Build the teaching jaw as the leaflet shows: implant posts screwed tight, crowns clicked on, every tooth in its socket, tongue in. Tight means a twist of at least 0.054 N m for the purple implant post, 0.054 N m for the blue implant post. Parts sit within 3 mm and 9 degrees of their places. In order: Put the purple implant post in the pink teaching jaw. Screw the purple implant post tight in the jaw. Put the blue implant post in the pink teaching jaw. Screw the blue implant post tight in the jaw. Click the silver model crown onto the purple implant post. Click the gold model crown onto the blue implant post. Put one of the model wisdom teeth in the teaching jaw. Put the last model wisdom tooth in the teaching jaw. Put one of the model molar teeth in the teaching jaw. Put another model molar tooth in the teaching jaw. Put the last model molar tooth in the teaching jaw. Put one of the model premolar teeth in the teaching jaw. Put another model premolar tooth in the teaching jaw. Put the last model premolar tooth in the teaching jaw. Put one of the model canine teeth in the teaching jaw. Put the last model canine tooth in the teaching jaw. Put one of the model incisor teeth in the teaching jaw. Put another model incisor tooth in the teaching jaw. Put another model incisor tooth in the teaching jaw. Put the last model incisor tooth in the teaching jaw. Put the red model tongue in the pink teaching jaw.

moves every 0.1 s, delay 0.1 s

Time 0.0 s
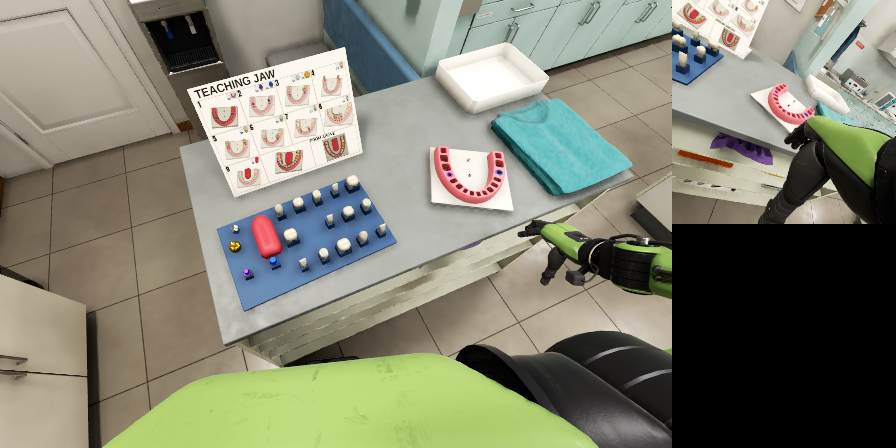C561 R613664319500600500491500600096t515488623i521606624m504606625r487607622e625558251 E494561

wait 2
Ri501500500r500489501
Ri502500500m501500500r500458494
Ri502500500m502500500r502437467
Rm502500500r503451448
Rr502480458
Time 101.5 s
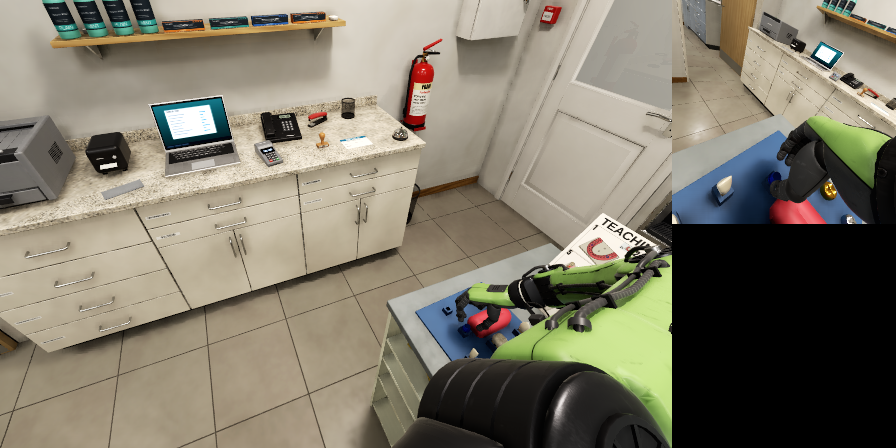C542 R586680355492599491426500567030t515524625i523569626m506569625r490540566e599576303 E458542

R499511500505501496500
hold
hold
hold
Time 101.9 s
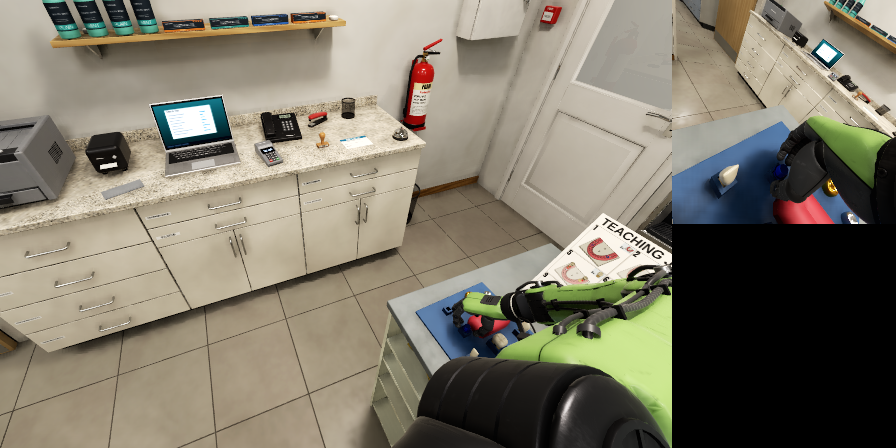C542 R586685355499600499427500568030t515524625i523569626m506569625r490540566e600579299 E458542

hold
R499499501500499499500t500506500i500494500m500495500
R500499501
Rt500506500i500494500m500495500
Rt500505500i500494500m500494500
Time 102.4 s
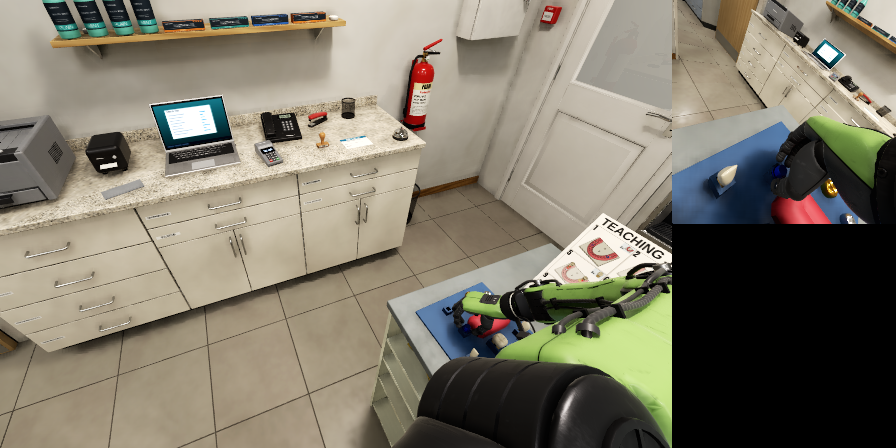C542 R586685355500600500426500567020t515529625i524564626m506565626r490540566e600579299 E458542

Rt500505500i500494500m500495500
Rt500505500i500494500m500494500
Rt500501500i500498500m500494500
Rt500504499i500497499m500498499
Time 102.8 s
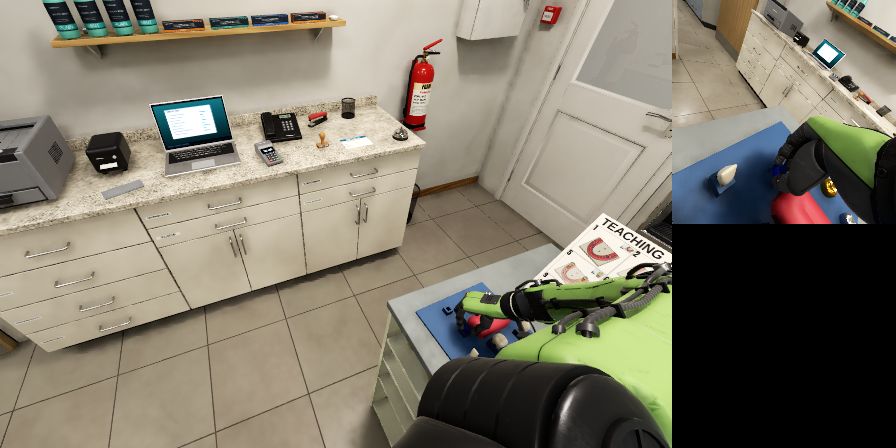C542 R586685355500600500426500567012t515533625i524559626m507560626r490540566e600579299 E458542

R500500500t501511497i499495498m500496498r500500499
R500499500t501516494i499493497m499495496r500500497
R500494500497500502500t501517494i498492497m499493496
R500488501495499505500t501515495m499492496r500500497
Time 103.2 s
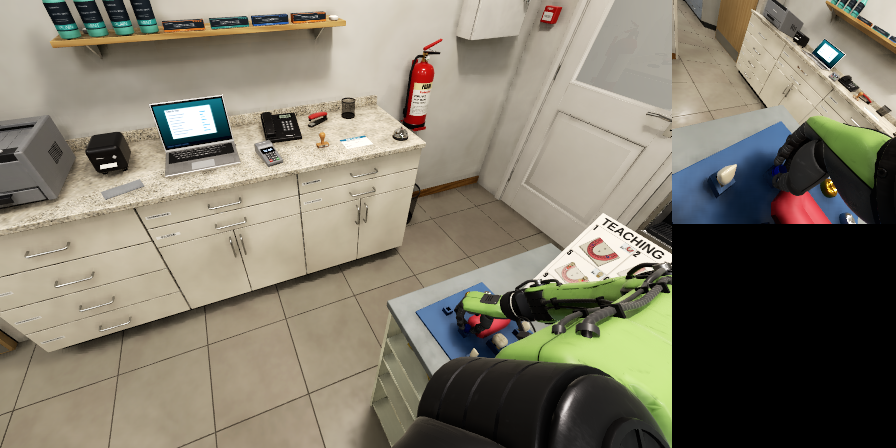C542 R586685355500600499426501567009t515535624i524558626m506560626r490540564e600578300 E458542

R501485501494499506500r500500497
R501482501492500507500t502514496
R501475501489500509500r500500497
R501467502488499512500
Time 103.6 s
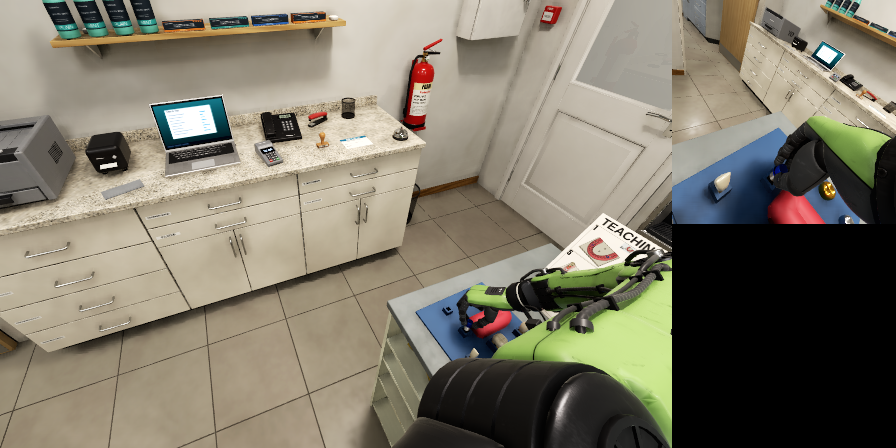C542 R586678355490599488426500567009t515535624i524558626m506560626r490540560e598574305 E458542

R501465501488499512500r500501497
R501469501489499510500
R501481500
R500494499498500502500r500501499
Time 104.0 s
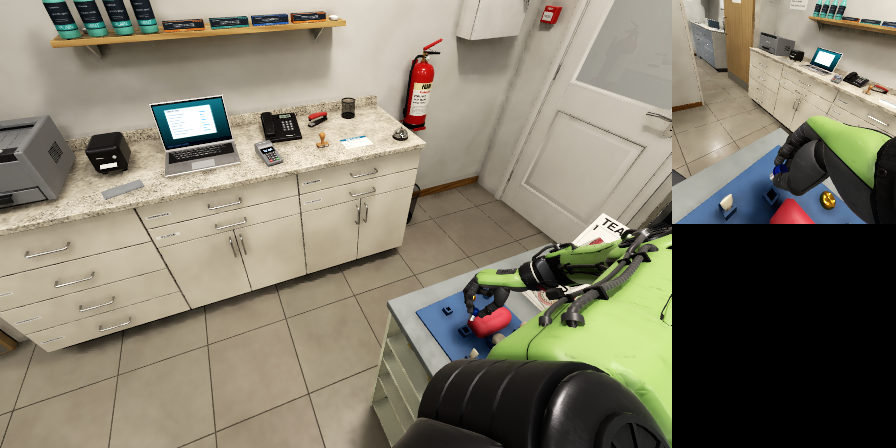C542 R586664356475593472425500566009t515535624i524558626m506560626r490541557e597571308 E458542

hold
hold
hold
hold
R480500499497499502500
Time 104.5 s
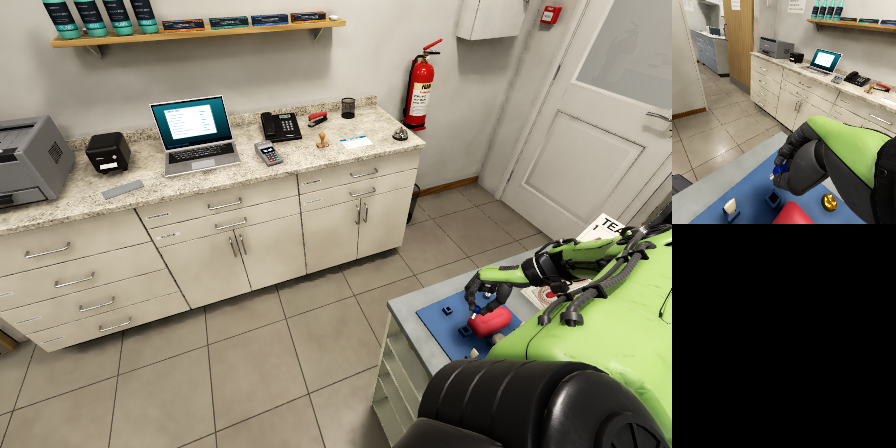C542 R586663355474592472425499566009t515535624i524558626m506560626r490542556e597571308 E458542

R459500497494497505500
R446501495493497506500
R442501492493499506500
R441500491494500506500
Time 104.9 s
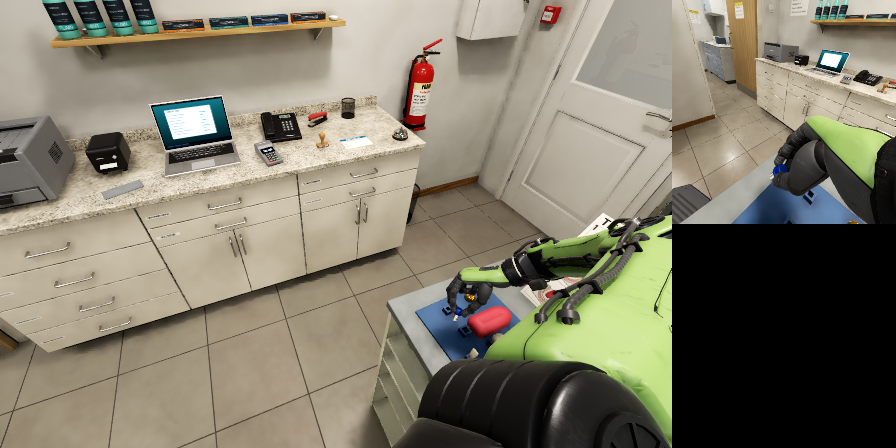C542 R568664353469588463423500564009t515535624i524558626m506560626r490542556e595569312 E458542

R443499489495502505500
R450499489496503504500
R461499491496503503500
R478500495
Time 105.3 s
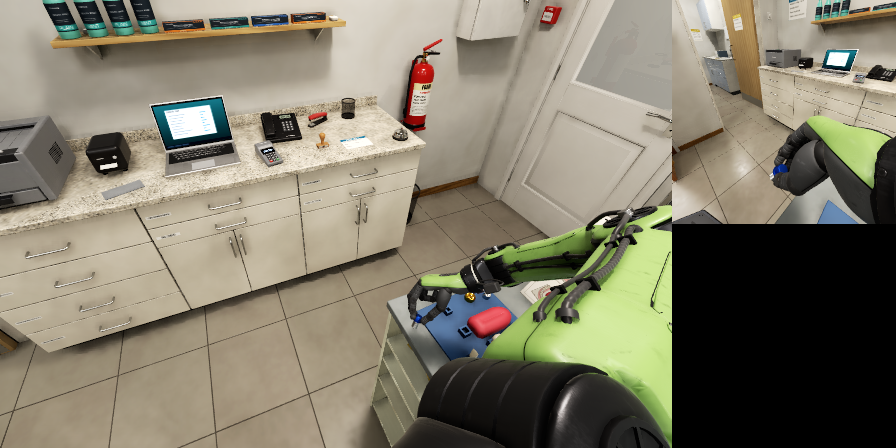C542 R545664349463583458425499566009t515535624i524558626m506560626r490542556e593568314 E458542

hold
hold
hold
R500500499
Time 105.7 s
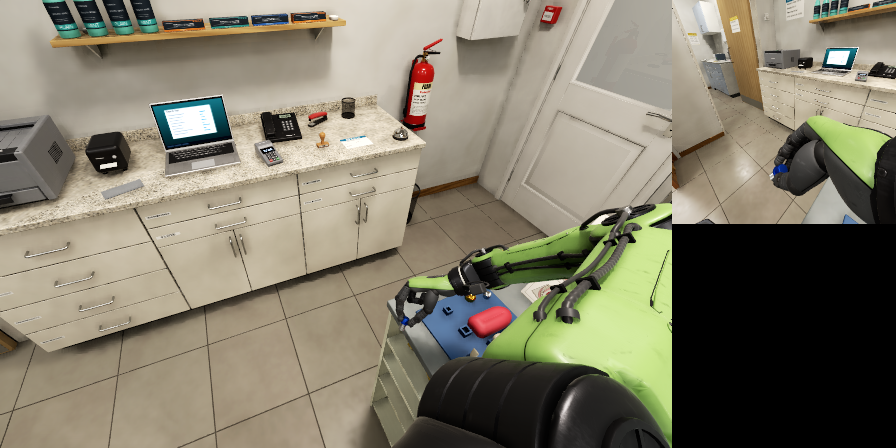C542 R542663348462582457425500566009t515535624i524558626m506560626r490542556e593568314 E458542

Rt503514495m500491495r499501499
hold
R499500499
hold
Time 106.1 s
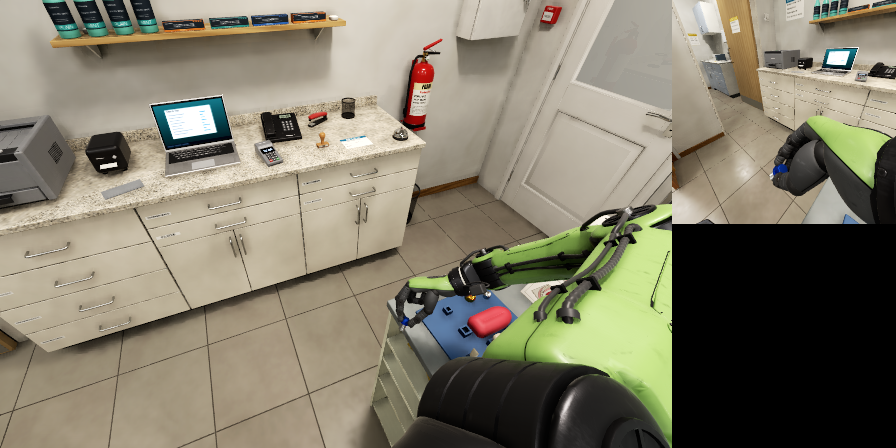C542 R542663348461582457425500566009t515535624i524558626m506560625r489543556e593568314 E458542

hold
hold
B498500498
B491500490
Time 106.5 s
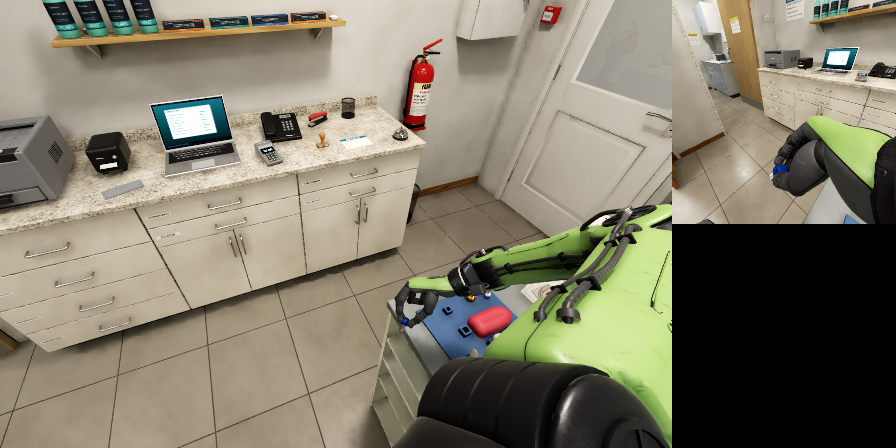C542 R541663348461582457425500566009t516535624i524558626m506560625r489543555e593568314 E458542

B481500479
R503499498 B471501468
B462501458
B454502450
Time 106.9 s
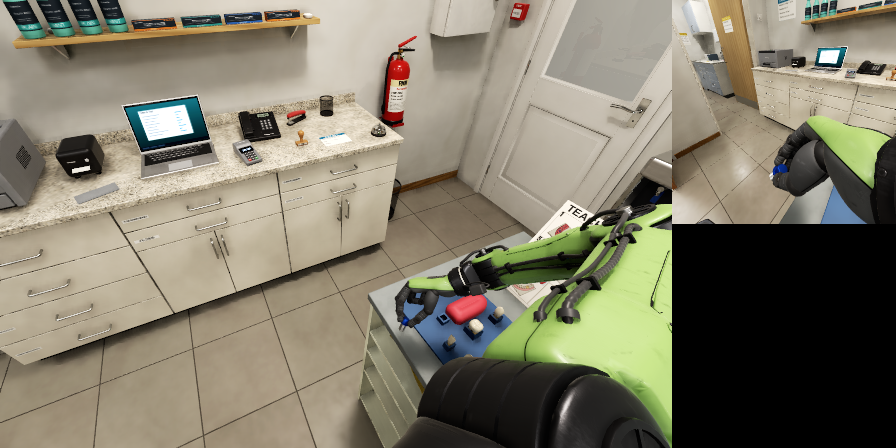C542 R542664347462582457425500566009t516535624i524558626m506560625r489543555e594568313 E458542

B447503442
R500500498t501514496 B441503435
R501499498 B437504431
R501499498 B434505426
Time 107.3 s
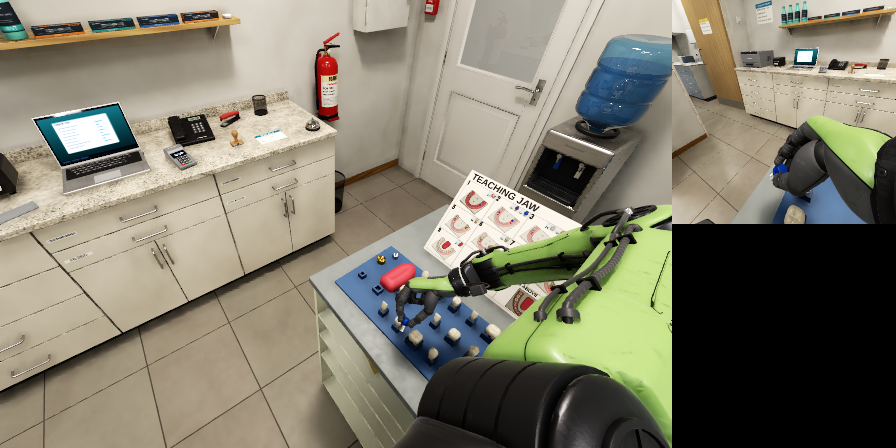C542 R542664347462582457425500566009t515534624i524558626m506560625r489543555e594568313 E458542

R501499498500501500500 B432505425
B431505427
B433505427
B436504429
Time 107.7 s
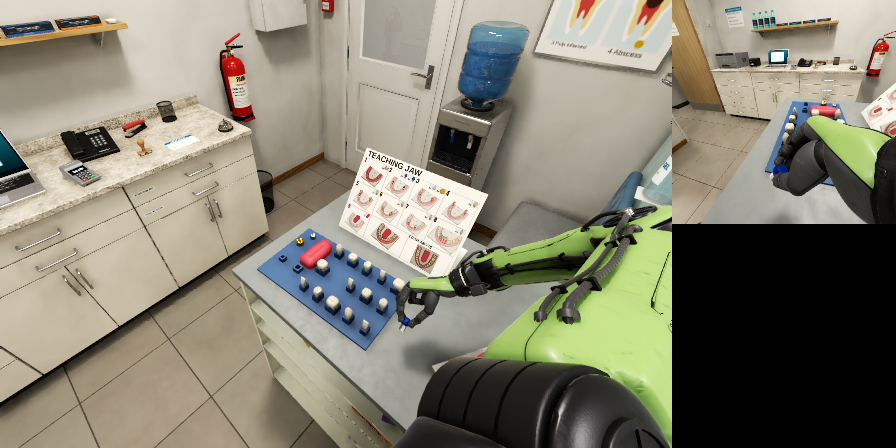C542 R542664348461581457426500567009t515534625i524558626m506560625r489543555e593568313 E458542

B440504435
B446503441
B453503448
B461502457
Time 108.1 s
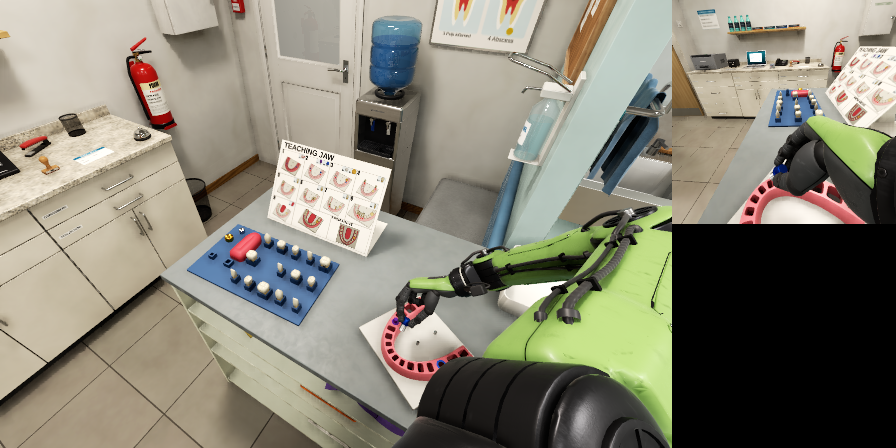C542 R541664348461581457426500567009t515534625i524558626m506560625r489543555e589568317 E458542

R497500501 B469502467
R496500501 B479501478
B489501489
R496500502
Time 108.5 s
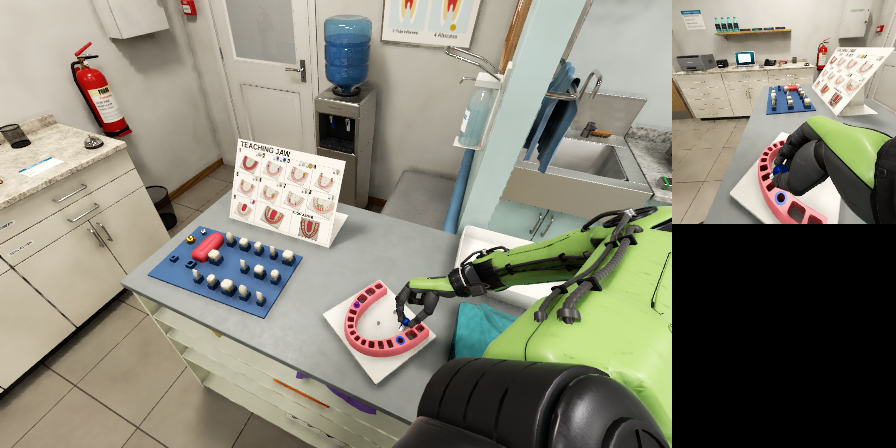C542 R541663348461581457426499567009t515534625i524558626m506560625r489543555e593568314 E458542

R497500503500499499500
hold
R500500499500500500500
R501499498
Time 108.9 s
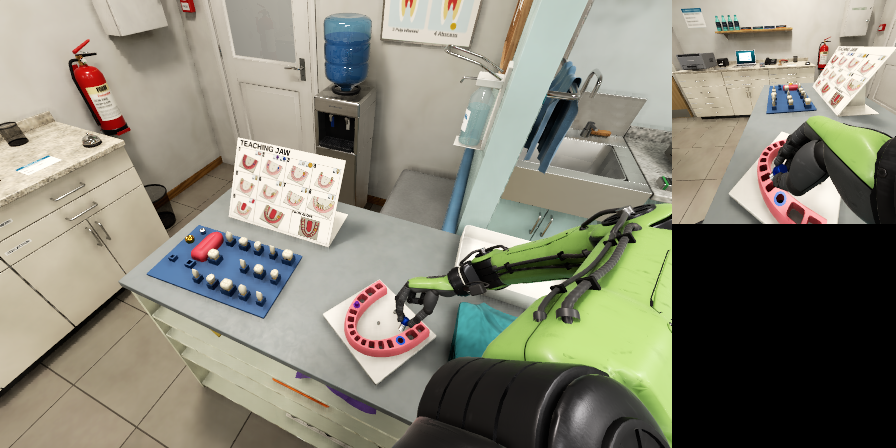C542 R542663348462582457425500566009t515534625i524558626m506560625r489543555e594568313 E458542

hold
hold
hold
R484502506503501494500 B500500500
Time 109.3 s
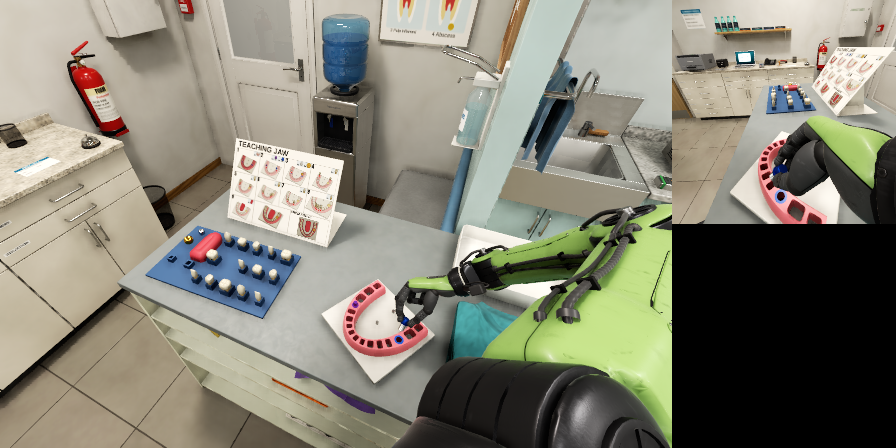C542 R541663348461582457425500567009t515534625i524558626m506560625r489543555e593568314 E458542

R471504511507502488500
R467504511510504486500
R471504509511506487500
R478503506511509488500
